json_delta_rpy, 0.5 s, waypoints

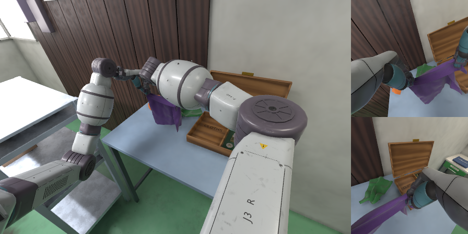R 831 180 1102, 20 27 -94, 64 -76 -8, 0, tips 21 47 154, 30 63 155, 6 60 153. L 823 374 1125, 21 -22 -95, -98 1 -21, 0, tips 20 -52 153, 30 -61 155, 4 -58 153. Base. Camera 239 -205 1554, 65 45 -61, 52 -85 -8

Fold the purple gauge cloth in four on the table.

{"right": {"position": {"x": 39.9, "y": 14.1, "z": -15.1}, "rotation": {"roll": 0.2, "pitch": 0.9, "yaw": 0.3}, "thumb": {"thumb_x": 4.6, "thumb_y": 37.3, "thumb_z": -17.0}, "index": {"index_x": -1.7, "index_y": -25.4, "index_z": -11.6}, "middle": {"middle_x": 1.1, "middle_y": -8.5, "middle_z": -4.8}}, "left": {"position": {"x": 40.5, "y": 14.1, "z": -4.0}, "rotation": {"roll": 0.2, "pitch": 1.0, "yaw": 0.4}, "thumb": {"thumb_x": 5.8, "thumb_y": -36.0, "thumb_z": -17.3}, "index": {"index_x": -2.2, "index_y": 24.6, "index_z": -11.5}, "middle": {"middle_x": 2.4, "middle_y": 8.1, "middle_z": -5.0}}, "base": {"forward": -0.2, "left": 0.0, "turn_left": 0.0}}
